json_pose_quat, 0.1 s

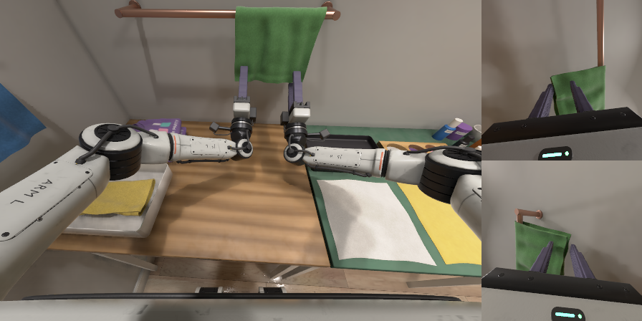R 708 -181 1032, 89 -5 45, 45 -3 -89, 44. L 716 -10 1044, 89 -5 46, -46 2 89, 44. Base. Head 0 50. Camera 147 0 1281, 64 0 -77, 0 -100 0
{"right": {"position": [0.708, -0.181, 1.032], "rotation": [0.585, -0.360, 0.379, -0.620], "gripper": 0.044}, "left": {"position": [0.716, -0.010, 1.044], "rotation": [0.618, 0.380, 0.358, 0.588], "gripper": 0.044}, "base": [0.000, 0.000, 0.000], "head": [0.001, 0.872]}

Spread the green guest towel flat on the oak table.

{"right": {"position": [0.704, -0.181, 1.033], "rotation": [0.586, -0.359, 0.380, -0.620]}}
